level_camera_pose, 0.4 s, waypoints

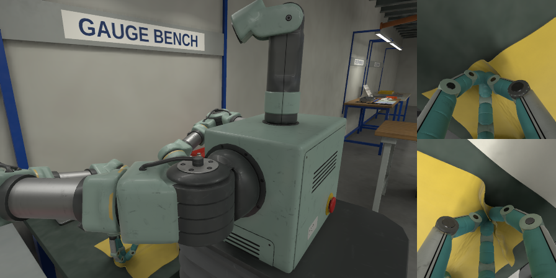R -111 492 718, 0 100 0, 75 0 -66, 0, tips 0 -6 146, 12 6 146, -4 3 146. L -238 495 582, 0 100 0, -75 0 66, 0, tips 0 2 147, 6 -5 148, -6 -5 148. Base. Camera 1372, 0 26 97, 100 0 0
R472623430500600500575500434000t500500500i500500500m500500500 L440624396500600500425500566000t500500500i500500500m500500500 B500500500

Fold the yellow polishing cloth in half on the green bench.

R473623430500600500575500434091t500450501i537522501m457524502 L440624395500600500425500566089t500554499i541478499m460479500
